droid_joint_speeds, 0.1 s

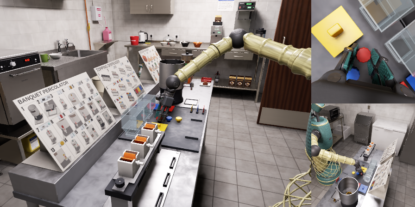R joints 111 47 42 92 -76 -39 5, 859 -334 38, 29 17 -94, 51 -86 0, 38. Torso joints 616. Base. Camera 642 829 614, 19 -91 -38, -98 -21 0

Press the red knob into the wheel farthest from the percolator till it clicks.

[0.20, 0.07, -0.04, 0.13, 0.04, -0.11, 0.01, 0.76, 0.001, 0.000, 0.000, 0.00]
